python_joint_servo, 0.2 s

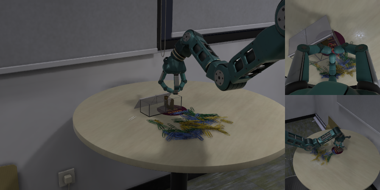R joints 9 44 72 26 -85 142, 646 -41 64, 0 0 -100, -83 -56 0, 10, tips 0 -12 135, 12 7 136, -11 7 135. Torso joints 547. Camera -437 793 524, 80 -50 -32, -53 -85 0
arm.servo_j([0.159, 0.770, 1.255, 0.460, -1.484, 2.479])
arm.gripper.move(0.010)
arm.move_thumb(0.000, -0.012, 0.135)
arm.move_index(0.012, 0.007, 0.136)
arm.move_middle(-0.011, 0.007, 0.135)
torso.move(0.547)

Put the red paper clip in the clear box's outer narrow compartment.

arm.servo_j([0.150, 0.766, 1.235, 0.456, -1.460, 2.475])
arm.gripper.move(0.000)
arm.move_index(0.008, 0.004, 0.134)
arm.move_middle(-0.009, 0.004, 0.133)
